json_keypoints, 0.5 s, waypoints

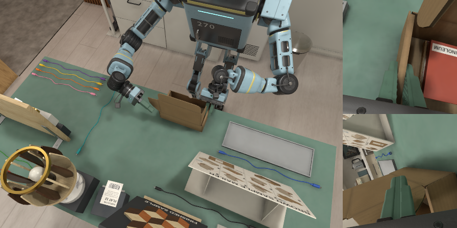R 625 -144 980, 19 88 -43, -10 -42 -90, 0. L 519 104 910, 62 -1 -79, -2 -100 0, 9. Base. Camera 1051 191 1913, -41 -22 -88, -38 92 -6
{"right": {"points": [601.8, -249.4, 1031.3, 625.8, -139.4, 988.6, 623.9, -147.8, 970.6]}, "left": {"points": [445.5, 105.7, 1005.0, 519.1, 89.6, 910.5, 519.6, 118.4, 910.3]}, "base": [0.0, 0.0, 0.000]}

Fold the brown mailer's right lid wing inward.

{"right": {"points": [557.2, -242.1, 1033.0, 606.3, -141.2, 989.2, 602.4, -149.1, 971.2]}, "left": {"points": [445.0, 105.5, 1004.6, 519.3, 93.8, 910.5, 519.4, 113.9, 910.3]}, "base": [0.0, -0.3, 0.000]}
